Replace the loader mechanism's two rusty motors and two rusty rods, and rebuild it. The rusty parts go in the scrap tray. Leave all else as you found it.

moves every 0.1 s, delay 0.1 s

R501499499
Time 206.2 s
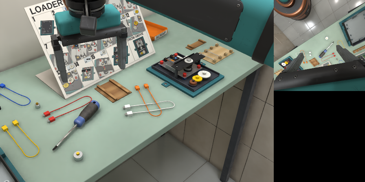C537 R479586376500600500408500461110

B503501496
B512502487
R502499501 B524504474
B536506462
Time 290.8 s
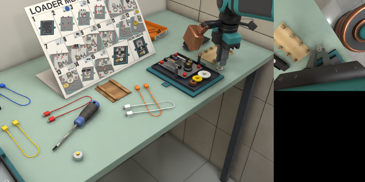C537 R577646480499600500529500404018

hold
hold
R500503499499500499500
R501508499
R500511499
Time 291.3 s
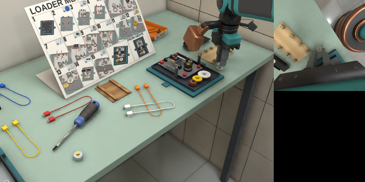C537 R577647480500600500529500404018

R500509499
R500505499
hold
hold
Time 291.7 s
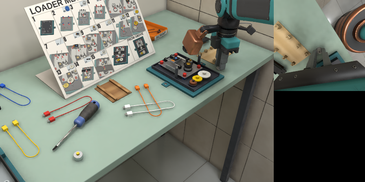C537 R577650480500600499529499404018

hold
R500499499500500500482
hold
hold
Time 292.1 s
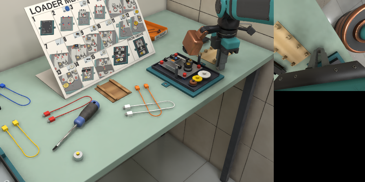C537 R577650480500600499529499404010

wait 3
R500495499
R500489499501499500500
R499480499501496500500
R496471499500493500500
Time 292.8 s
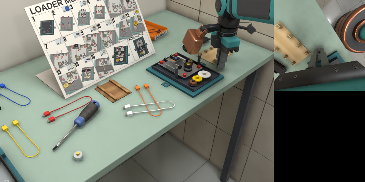C537 R577648480500600500530500405010

R486463500500490500500
R474460501500487500500
R461465502500486500500
R452474503500485500500
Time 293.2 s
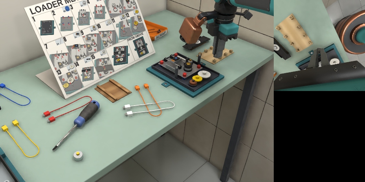C537 R568634481501600500545500411010

R447488503499485500500
R447498503500485501500
R457508502500486501500
R470514501500487501500
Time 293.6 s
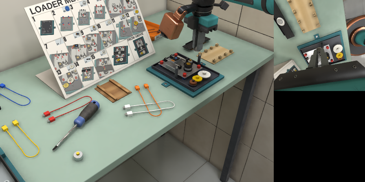C537 R550632482501600500560499420010

R485514500500491501500
R495510499
hold
hold
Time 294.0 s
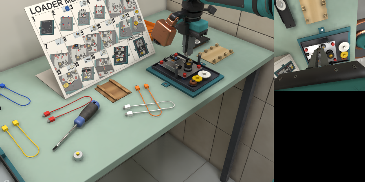C537 R546636482500600500567500425010

hold
R501500499500499500500
R501502499
R501505499
R500507499
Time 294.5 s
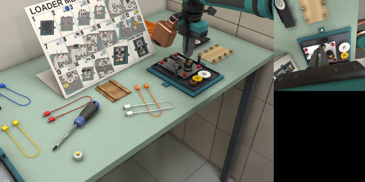C537 R546637482500600500567500426010

R500508499
R500508499
R501506499
hold
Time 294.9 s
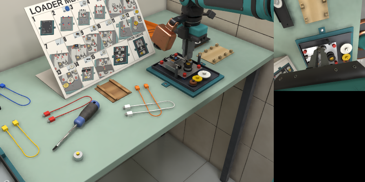C537 R546641482500600500567500426010

hold
R501500499500500500515
R501500499500500500509
hold
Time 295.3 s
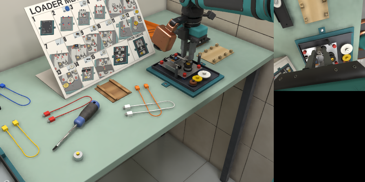C537 R546641482500600500567500426025

hold
hold
hold
hold
hold
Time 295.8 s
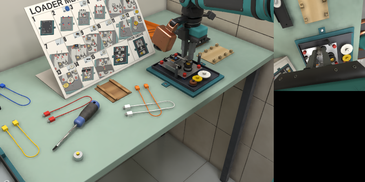C537 R546641482500600500567500426019

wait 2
R500491498
R501484495
R504480480
R507482463
R510488447
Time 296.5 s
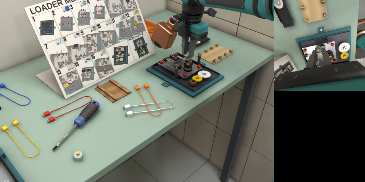C537 R547636478500600500567499426019

R511495440
R511504445
R509510457
R505512475
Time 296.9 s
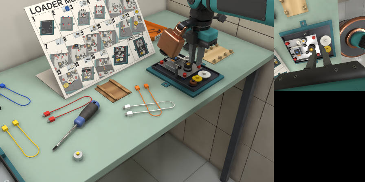C537 R550635461500600500567500426019

R502511489
R500506497
hold
hold
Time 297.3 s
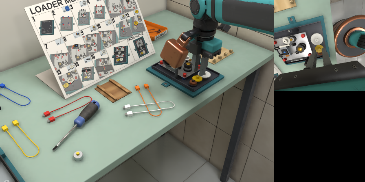C537 R552639455500600500567500426019

hold
R500503499
R500508499
R500511499
R500510499
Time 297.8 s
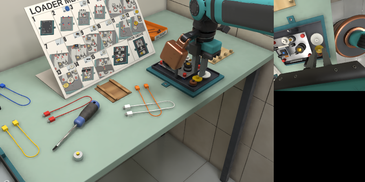C537 R551640454500600500567500426019

R500507499
hold
hold
hold
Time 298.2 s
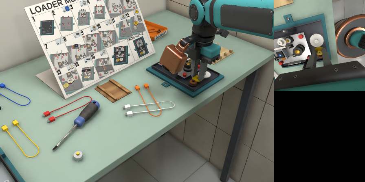C537 R551644454500600500567500426019

R500499499501500500481
hold
hold
hold
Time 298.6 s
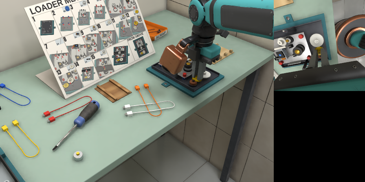C537 R551644454500600500567500426011

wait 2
R501492499
R499485498
R493481492
R485484485
R473491475
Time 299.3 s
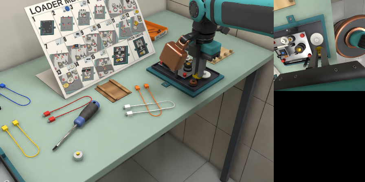C537 R550639453500600500567500426011

R465500468
R462512466
R466522469
R477528479499500501500
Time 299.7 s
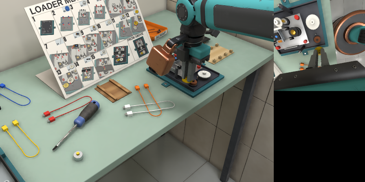C537 R540639444501600501567500426011

R488528488
R496522495
R499513498
R500505499
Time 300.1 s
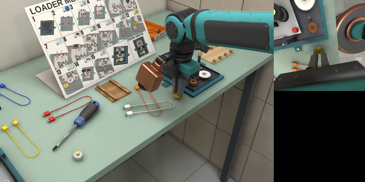C537 R533649438500600500567500426011

hold
hold
hold
R501499499500500500515
R500499499500500500508
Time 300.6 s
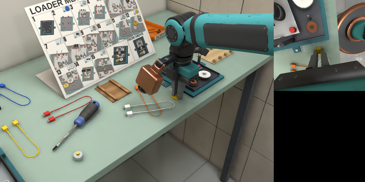C537 R533651438500600500567500426011

hold
R500499499
hold
hold
R501491499
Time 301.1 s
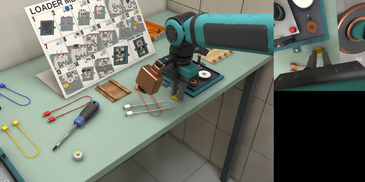C537 R533651438500600500567500426019

R502482500
R508471505
R515466512500500500512
R526469522
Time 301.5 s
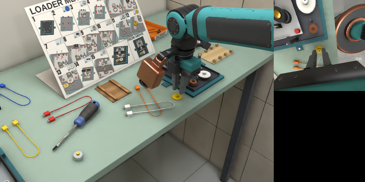C537 R535644439500600500567500426019

R533479528
R532493527
R525504521
R514508511
